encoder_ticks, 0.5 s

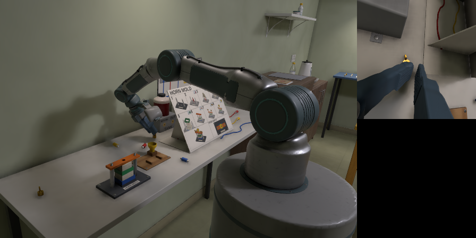R joints -3 76 46 -33 73 -79, 742 -96 45, -15 -53 -83, -98 -4 21, 9. Torso joints 251. Base. Camera -284 595 542, 73 -60 -33, -62 -78 5
2015,2910,2566,1669,2884,1149,9,251,0,0,2048

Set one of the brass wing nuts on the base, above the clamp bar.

2004,2872,2629,1671,2865,1180,15,251,0,0,2048
